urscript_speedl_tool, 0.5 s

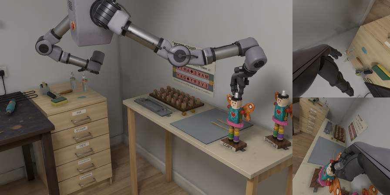R 410 568 1455, 1 100 0, -24 0 97, 26, tips 15 26 124, 22 67 125, 5 67 125, -11 40 66, -27 38 59. L -415 631 2106, -84 42 33, -46 -24 -86, 96, tips 15 12 123, 26 -105 124, 5 -106 125, -16 -106 122, -40 -102 103. Base. Camera 1643, -1 37 93, 100 3 0

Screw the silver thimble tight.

speedl(in_tool([0.000, 0.002, 0.000, 0.00, 0.00, -0.14]), a=5) # right
rq_move(188) # right
set_thumb([0.000, 0.002, 0.000]) # right
set_index([0.000, -0.002, 0.000]) # right
set_middle([0.000, -0.002, 0.000]) # right
set_ring([0.000, 0.000, 0.000]) # right
set_little([0.000, 0.000, 0.000]) # right
speedl(in_tool([0.000, 0.000, 0.000, 0.00, 0.00, 0.00]), a=5) # left
rq_move(0) # left
set_thumb([0.000, 0.000, 0.000]) # left
set_index([0.000, 0.000, 0.000]) # left
set_middle([0.000, 0.000, 0.000]) # left
set_ring([0.000, 0.000, 0.000]) # left
set_little([0.000, 0.000, 0.000]) # left
set_base([0.000, 0.000, 0.000])
